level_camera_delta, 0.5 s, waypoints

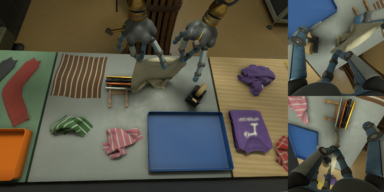R 23 566 415, 9 97 -20, 52 13 84, 0, tips 0 -11 182, 115 0 177, 0 6 181, -115 0 177. L 225 569 418, -21 96 -20, -94 -25 -22, 0, tips 0 11 182, 116 0 177, -2 -4 181, -115 0 177. Base. Camera 800, 6 93 37, 100 -7 0

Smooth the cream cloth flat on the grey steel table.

R493446461493503500500t500531479i500500500m500462472r500500500 L492445461494497497500t500468479i500500500m502540472r500500500 B500500500
